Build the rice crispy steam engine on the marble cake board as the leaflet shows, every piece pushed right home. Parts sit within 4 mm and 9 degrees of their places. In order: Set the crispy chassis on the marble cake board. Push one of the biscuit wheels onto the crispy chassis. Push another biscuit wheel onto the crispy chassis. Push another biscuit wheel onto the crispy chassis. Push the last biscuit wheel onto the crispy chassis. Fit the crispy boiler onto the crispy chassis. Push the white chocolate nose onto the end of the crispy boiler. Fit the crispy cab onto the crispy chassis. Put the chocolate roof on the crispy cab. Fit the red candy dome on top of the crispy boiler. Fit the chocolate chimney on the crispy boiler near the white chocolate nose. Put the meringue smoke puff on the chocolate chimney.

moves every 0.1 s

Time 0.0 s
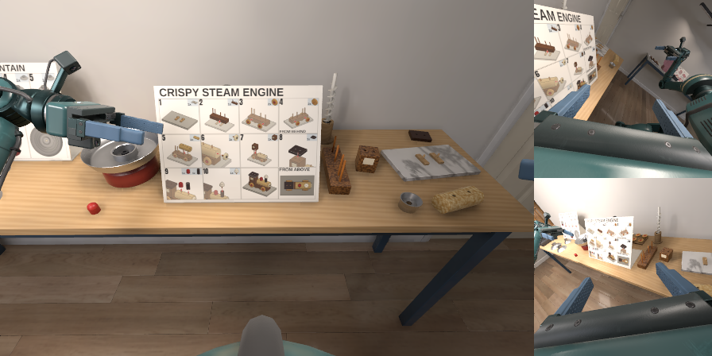C541 R581537312443540572580504560110e621582240 L453551345596527505516461409110e394574278 E499541

hold
R500498500 L500498500
R500494500e500493500 L500493500e500494500
R500487500e499487500 L500487500e500486500
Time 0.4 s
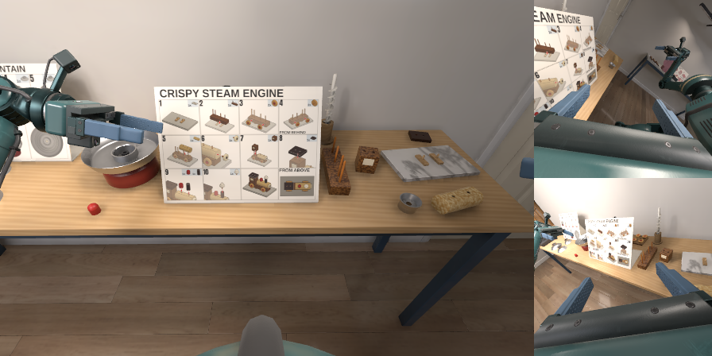C541 R581537312443540572580504560110e622583240 L453551345596527505516461409110e394575278 E499541

R500481500e499481500 L500481500e500480500
R500476500e502477501 L500477500e500478501
R500473500e504473502 L500473500e500476502
R500475500e502476501 L500475500e500477501
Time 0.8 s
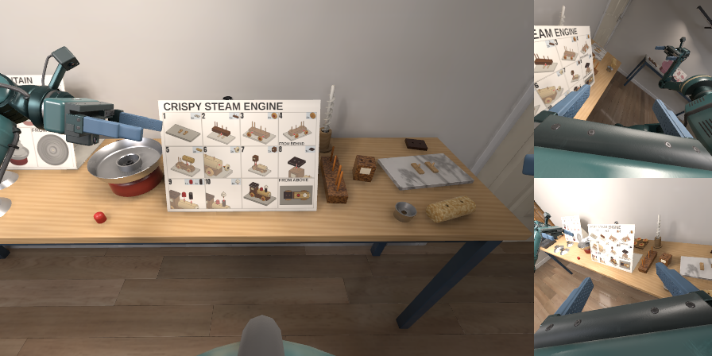C541 R581535312443540572579504561110e622582240 L453549345596527505516461409110e394575279 E499541

R500478500e500478500 L500478500e500478500
R500480500e499480499 L500480500e500479500
R500479500e500479500 L500479500e500479500
R500479500e500479500 L500479500e500479500
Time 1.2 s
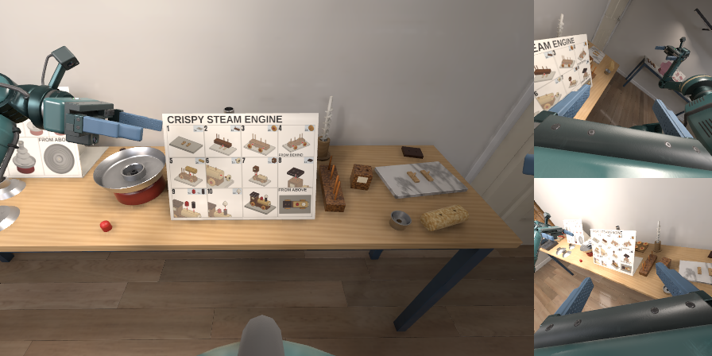C541 R581535312443540572580504560110e622582240 L453549345596527505516461409110e394575279 E499541

R500479500e500479500 L500479500e500479500
R500480500e499480500 L500480500e500479500
R500479500e499480500 L500479500e500479500
R500478500e500478500 L500478500e500478500
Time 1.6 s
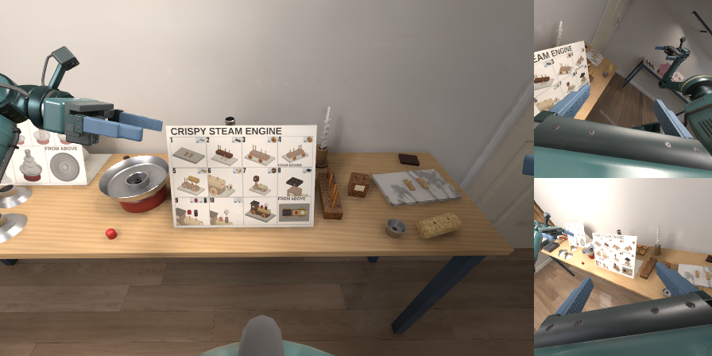C541 R581536312443540572580504560110e622582240 L453550345596527505516461409110e394575279 E499541

R500479500e500478499 L500478500e500478500
R500480500e499479499 L500479500e500479500
R500482500e497482499 L500483500e500481499
R500487500e496487498 L500488500e500485498
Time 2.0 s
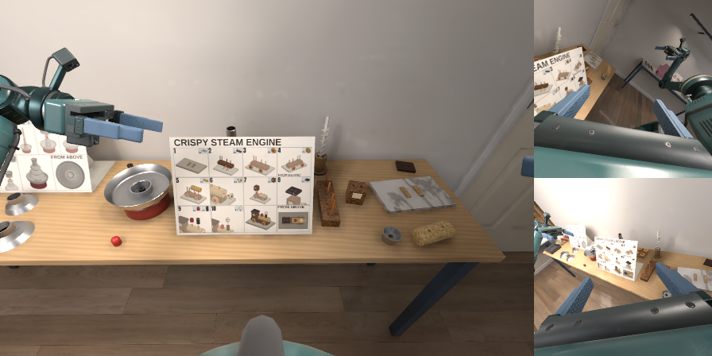C541 R581536312443540572580504560110e622583240 L453551345596527505516461409110e394575279 E499541

hold
hold
hold
hold
hold
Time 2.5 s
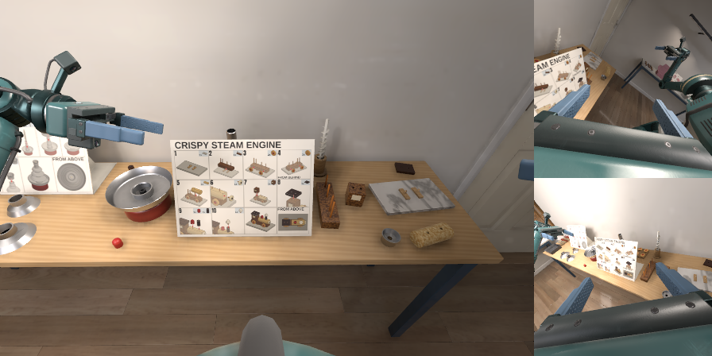C541 R581537312443540572580504560110e621582239 L453551345596527505516461409110e394574278 E499541

hold
B505498500
B515493500
B528487499
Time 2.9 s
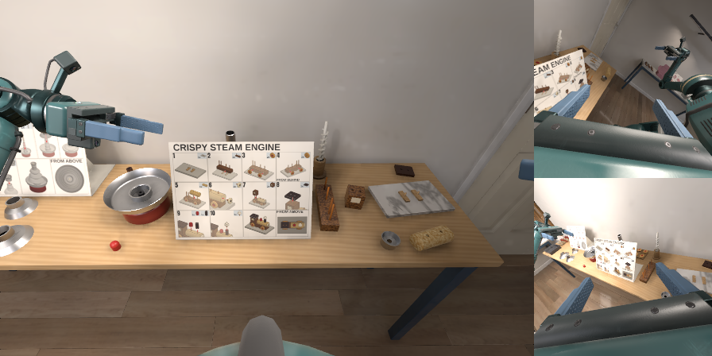C541 R581537312443540572580504560110e621582239 L453551345596527505516461409110e394575278 E499541

B539482498
B549477498
B555474499
B558473499
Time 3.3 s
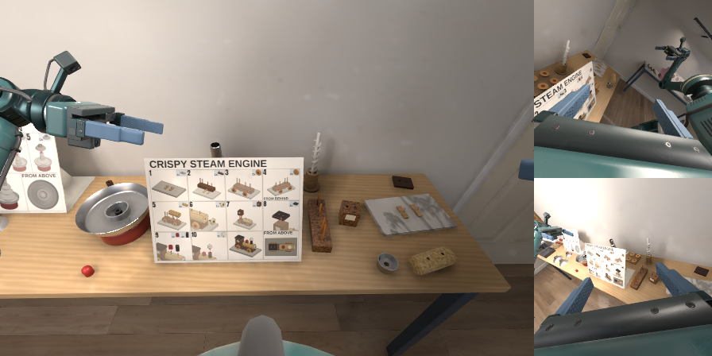C541 R581537312443540572580504560110e620582236 L453551345596527505516461409110e392574275 E499541

B558473498
B556474498
B553476498
B546479499
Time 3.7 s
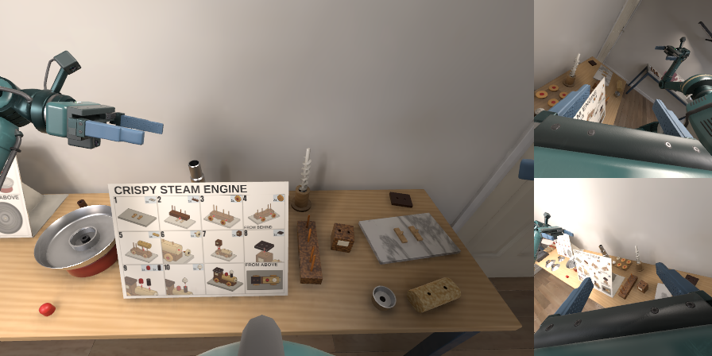C541 R581537312443540572580504560110e620582237 L453551345596527505516461409110e392574275 E499541

B537483499
B526488499
B514493499
hold
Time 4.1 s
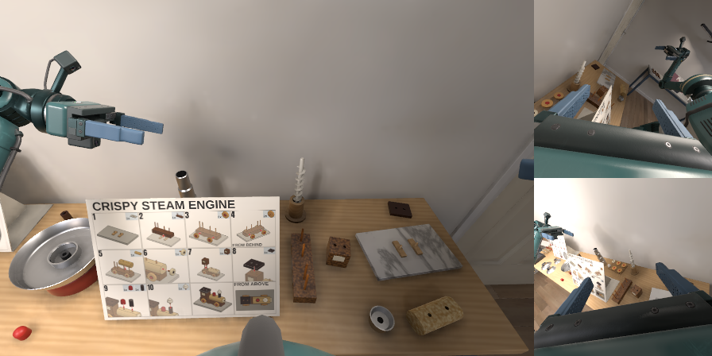C541 R581537312443540572579505561110e621582239 L453551345596527505516461409110e394574278 E499541

hold
hold
hold
hold
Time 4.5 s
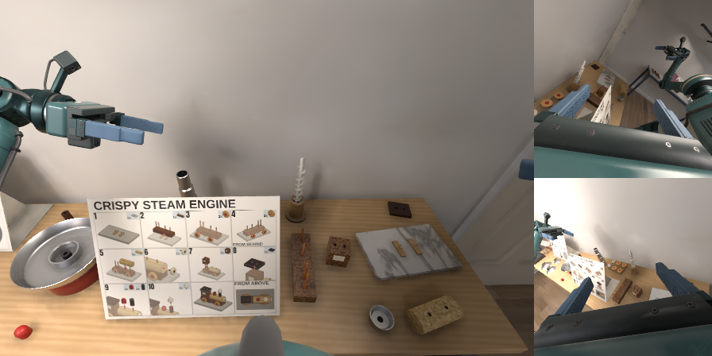C541 R581537312443540572580504560110e621582240 L453551345596527505516461409110e394574278 E499541

hold
hold
R497509510497500499466
R493520522493501499500
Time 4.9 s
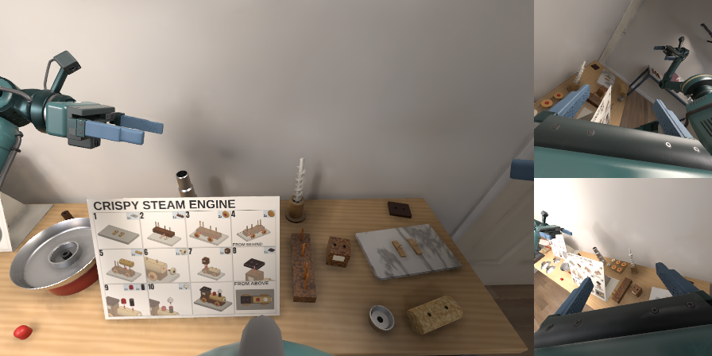C541 R580540315443542571580505560110e622582240 L453551345596527505516461409110e394574278 E499541

R487529531488502498500
R481533533485503497500
R473533529483504497500
R468531524484504498500
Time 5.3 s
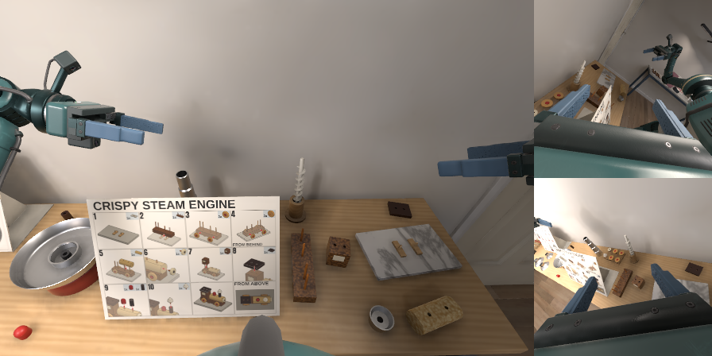C541 R571553327448559561582516555089e628571242 L453551345596527505516461409110e394574278 E499541

R469527518486504498500e521443514
R475520513490504499500e512456516
R478516510492504500500e501486523
R478514510493503501500e488517534
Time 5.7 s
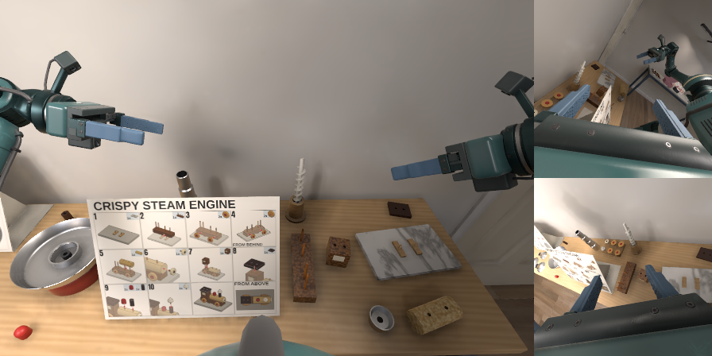C541 R560562333452569554585522547076e634554250 L453551345596527505516461409110e394574278 E499541

R471518516491503501500e477532547
R462523523489505501500e471530554
R458528527488506501500e465524555
R461531529487506500500
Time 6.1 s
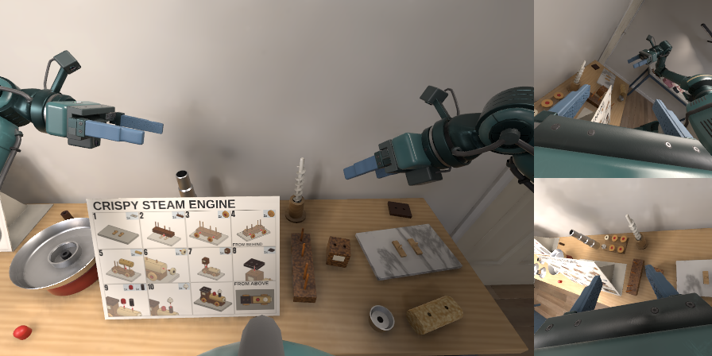C541 R545572342454576546588531537076e622566272 L453551345596527505516461409110e394574278 E499541

R465534528486506498500
R466538528485507497500
R469541526485508496500
R472544524485508494500
